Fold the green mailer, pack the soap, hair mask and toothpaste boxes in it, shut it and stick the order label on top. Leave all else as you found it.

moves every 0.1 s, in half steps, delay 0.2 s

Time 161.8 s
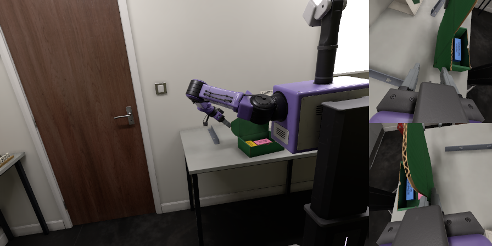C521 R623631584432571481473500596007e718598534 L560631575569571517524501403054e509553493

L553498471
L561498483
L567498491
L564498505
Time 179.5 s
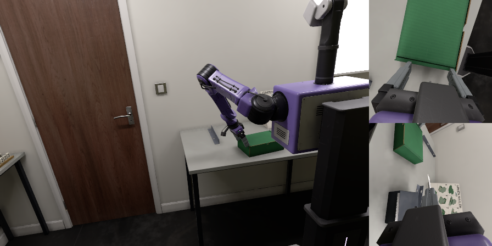C521 R691621559426536557481408533000e758542476 L577654553541591510526499403094e524539504

R362504514478502500500
R364504512478502500500
R362502511478502500500e485660578
R362502511480500499500e462654591
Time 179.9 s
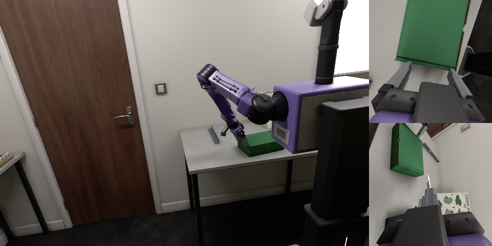C521 R664621561426543552482413546000e763565486 L577654553541591510526499403094e524539504

R365502511480500499500e440638601
R370506511480502499500e422626599
R376508509480502499500e410610592
R383510509480502499500e402592583
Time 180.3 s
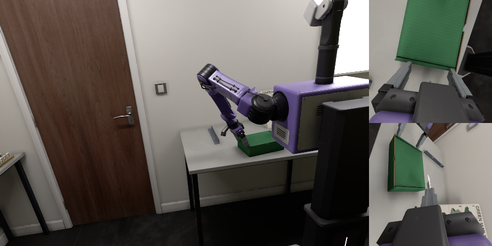C521 R640622563426549546483420557000e754591503 L577654553541591510526499403094e524539504

R395518508480502499500
R411526507482502498500
R441524506487502499500
R469516504
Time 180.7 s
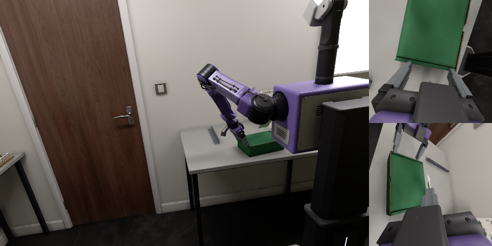C521 R620624564427554541483427566000e737605516 L577654553541591510526499403094e524539504

hold
hold
hold
R499530498499498498500
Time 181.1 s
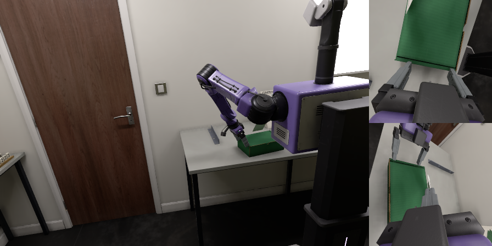C521 R614626564427556539483430569000e734607518 L577654553541591510526499403094e524539504

R500554493499496498500e502518482
R505568479
R509560467
R511558459
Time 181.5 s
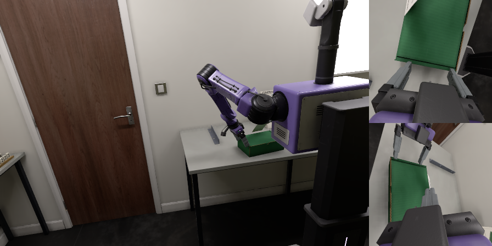C521 R615632563427557538482430569000e734609516 L577654553541591510526499403094e524539504

R508558461
R508564468
R506564477498500501510e506522469
R504546488
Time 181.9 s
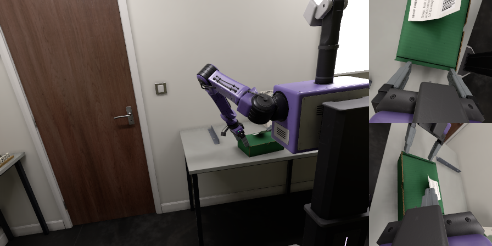C521 R616640557427557538482430569000e736611511 L577654553541591510526499403094e524539504

R501524494
hold
hold
hold
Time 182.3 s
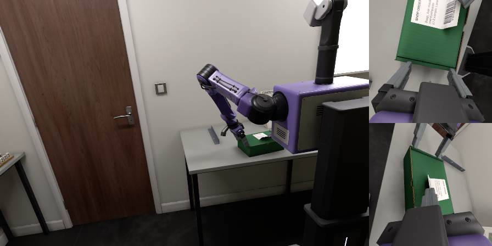C521 R617648554426556538482429569000e737614507 L577654553541591510526499403094e524540504

R501498502
R511490498
R522478493
R534468486
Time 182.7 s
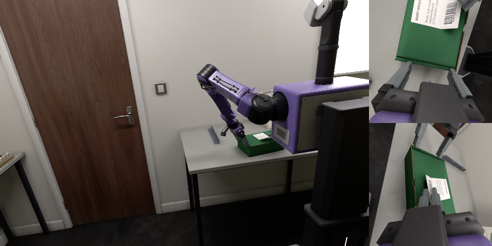C521 R617649554427556538482430569010e737614507 L577654553541591510526499403094e524540504

R545464484
R535474488
hold
R500498500 L496516501
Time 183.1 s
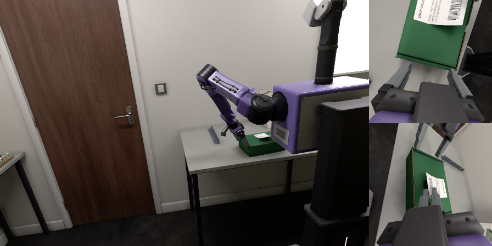C521 R623643551427557538482430570010e744608505 L577655553541591509526498403094e524540504

R497500502
hold
R494502506500500500503
R477504530
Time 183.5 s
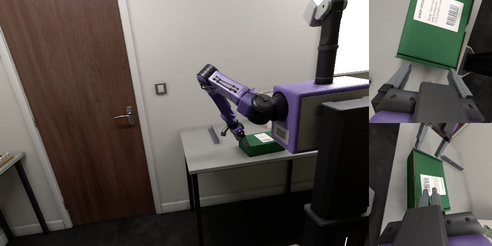C521 R624642550427557538482431570010e744607505 L577655553541591509526498403094e524540504

R457508558500500500493e452526537
R443514580e434532549
R437520586500500500495e428530551
R437522586e425524550
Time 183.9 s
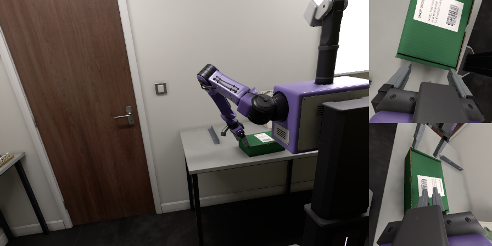C521 R620643556426556538482430570002e738611510 L577655553541591509526498403094e524540504

R440524579e428518546
R458534555e447516529
R479542529e470514508
R495534511
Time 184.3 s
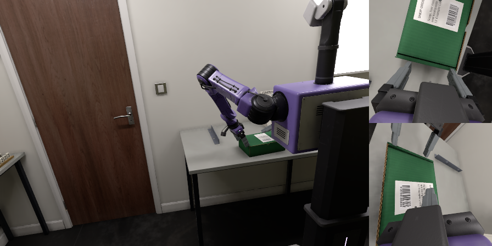C521 R609647571426556537482430570000e725615518 L577655553541591509526498403094e524540504

R501516502
R502496499
R502486492
R509482463499500498500
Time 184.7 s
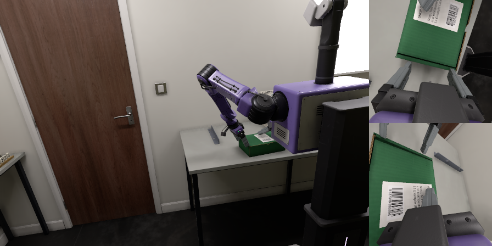C521 R607651573426556538483430569000e724615518 L577655553541591510526498403094e524540505

R514490438
R512512443
R504528471e508516476
R499526496
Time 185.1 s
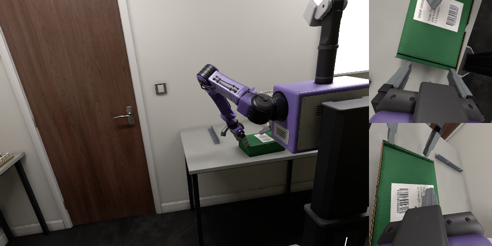C521 R609648567427556538482430569000e727615516 L577655553541591509526498403094e524540504

hold
R498496501
R500484493
R507482464
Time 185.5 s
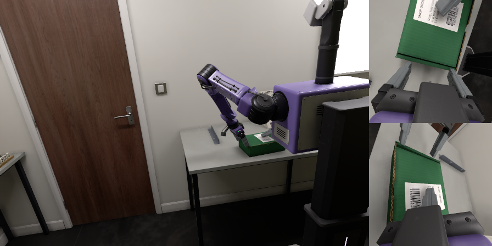C521 R610651563426556538482430569000e728617513 L577655553541591509526498403094e524540505

R514488438
R512512443
R505526472e507514474
R499528496
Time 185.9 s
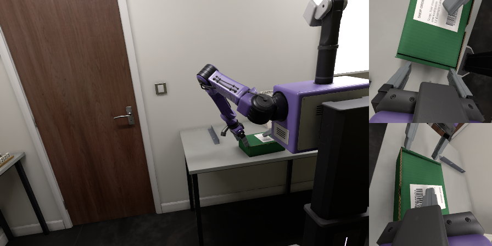C521 R611649556427556538482430569000e732617509 L577655553541591509526498403094e524540504

R498516504
hold
hold
R503474501 L489490498
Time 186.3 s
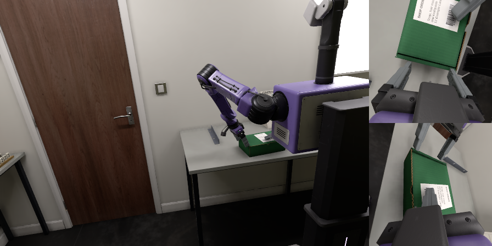C521 R612651554426556538482430569000e732618508 L577655553541591509526498403094e524540505

R508438497499500498527 L481464493
R519402492 L471436489
R529386483500500500540e533454514 L465418477
R542382476500500500534e542448508 L460416469501500502500
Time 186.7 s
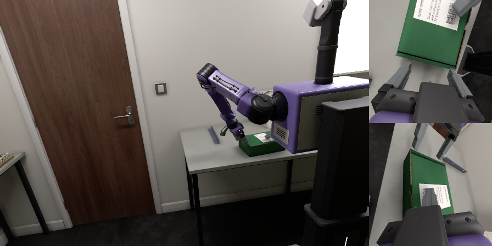C521 R612645554427557538482430570012e734615510 L575651552540591510526499403094e523535500

R547386473500500500540e546442503 L456420467
R545400477500500500533e544440501 L457432469
R535420484e534448501 L462442472
R520452491 L475464481
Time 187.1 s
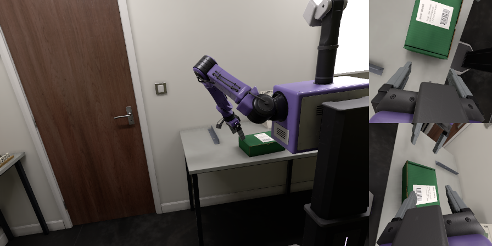C521 R619627550427556538482430569080e740608510 L569638548539591511526501403094e520528490

hold
hold
hold
hold
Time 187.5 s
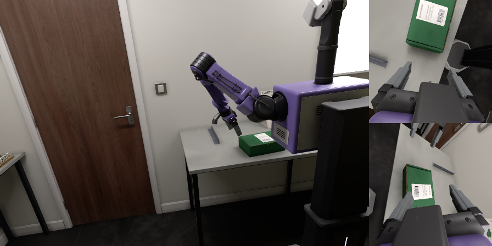C521 R623617548427556538482430569093e745601511 L563631544539591511526501403094e517525480

hold
hold
hold
hold
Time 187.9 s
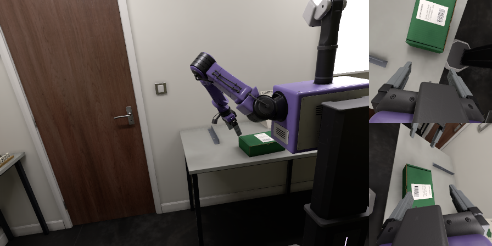C521 R623617548427556538482430569093e745601511 L563631544539591511526500403094e517525480

hold
hold
hold
hold
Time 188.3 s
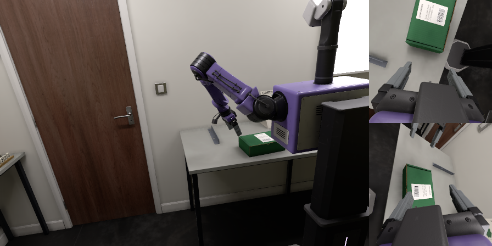C521 R623617548427556538482430569093e745601511 L563631544539591511526500403094e517525480

hold
hold
hold
hold
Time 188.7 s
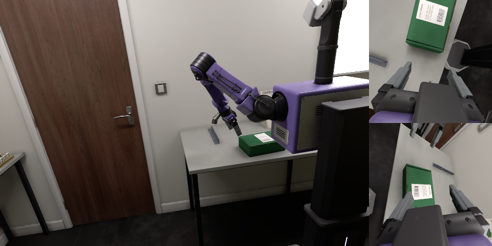C521 R623617548427556538482430569093e745601511 L563631544539591511526500403094e517525480

hold
hold
hold
hold
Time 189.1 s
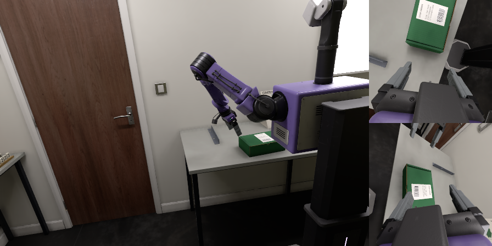C521 R623617548427556538482430569093e745601511 L563631544539591511526500403094e517525480

done
